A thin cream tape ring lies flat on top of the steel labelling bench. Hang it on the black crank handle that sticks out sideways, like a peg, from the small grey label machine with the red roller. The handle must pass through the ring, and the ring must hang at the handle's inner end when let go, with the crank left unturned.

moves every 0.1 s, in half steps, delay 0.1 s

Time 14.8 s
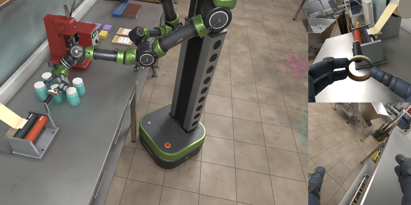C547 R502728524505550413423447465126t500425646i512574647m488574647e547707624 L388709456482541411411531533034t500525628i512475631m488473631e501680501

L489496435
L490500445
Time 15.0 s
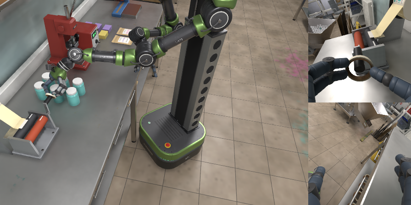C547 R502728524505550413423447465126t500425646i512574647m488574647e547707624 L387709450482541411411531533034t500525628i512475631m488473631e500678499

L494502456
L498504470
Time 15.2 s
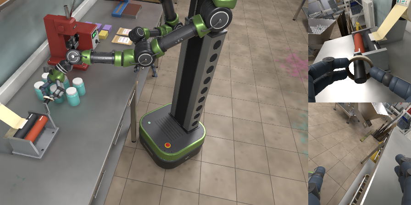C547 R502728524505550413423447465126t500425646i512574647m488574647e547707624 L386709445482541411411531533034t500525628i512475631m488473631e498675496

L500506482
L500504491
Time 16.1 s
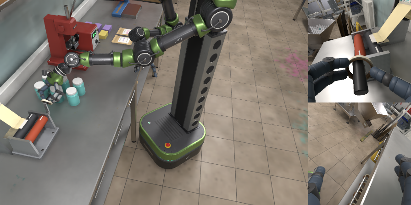C547 R502728524505550413423447465126t500425646i512574647m488574647e547707624 L385710442482541411411531533033t500525628i512476631m488473631e497674494

L504498505t500503500i500496500m500497500
L507498513t500506501i500492500m500494500
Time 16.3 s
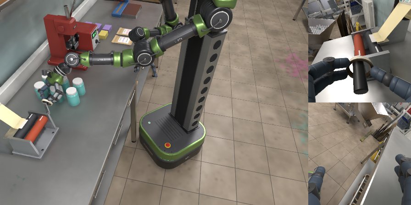C547 R502728524505550413423447465126t500425646i512574647m488574647e547707624 L385710443482541411411531533036t500527628i512474631m488472631e497674495

L509496525t500508505i500491504m500493504
L515492549t500507505
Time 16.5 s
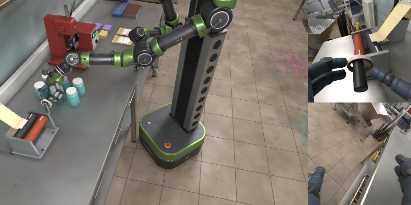C547 R502728524505550413423447465126t500425646i512574647m488574647e547707624 L386710444481541411411531533045t500531629i512469631m488468632e498675495

L520488574t500505504
L523482593
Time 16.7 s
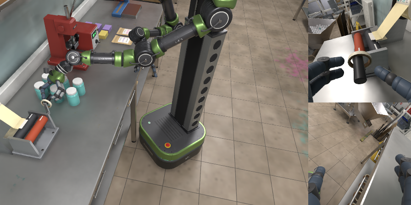C547 R502728524505550413423447465126t500425646i512574647m488574647e547707624 L387710449481541411411531533052t500535633i512466634m488465635e499677498

L524476601
L523476589
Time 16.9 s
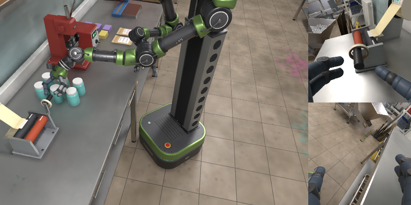C547 R502728524505550413423447465126t500425646i512574647m488574647e547707624 L389708457481541411411531533053t500536633i512465635m488465635e501680502

L519478571
L515484544
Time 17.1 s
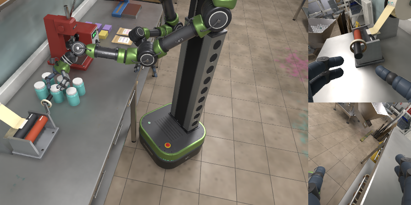C547 R502728524505550413423447465126t500425646i512574647m488574647e547707624 L390706464481541411411531533054t500536633i512465635m488465635e503682505

L509490523
hold
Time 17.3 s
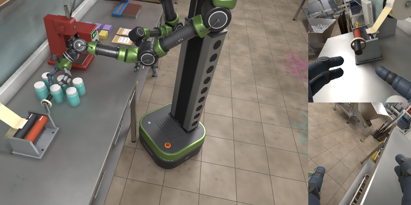C547 R502728524505550413423447465126t500425646i512574647m488574647e547707624 L391705467481541411411531533054t500536633i512465635m488465635e503682506

hold
hold
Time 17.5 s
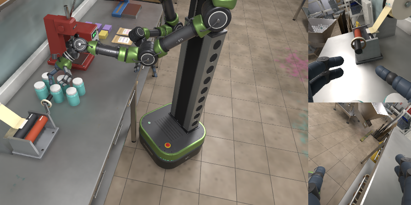C547 R502728524505550413423447465126t500425646i512574647m488574647e547707624 L391705467481541411411531533054t500536633i512465635m488465635e503682506

hold
hold
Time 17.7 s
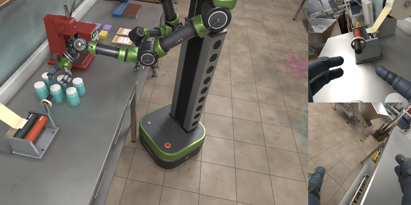C547 R502728524505550413423447465126t500425646i512574647m488574647e547707624 L391705467482541411411531533054t500536633i512465635m488465635e503682506

hold
hold
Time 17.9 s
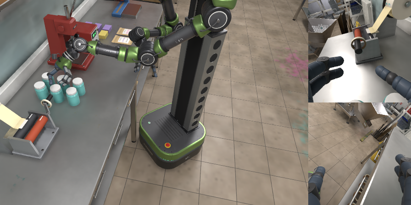C547 R502728524505550413423447465126t500425646i512574647m488574647e547707624 L391705467482541411411531533054t500536633i512465635m488465635e503682506

hold
hold
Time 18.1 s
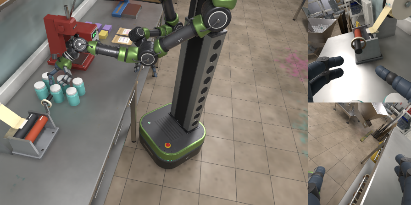C547 R502728524505550413423447465126t500425646i512574647m488574647e547707624 L391705467482541411411531533054t500536633i512465635m488465635e503682506

done
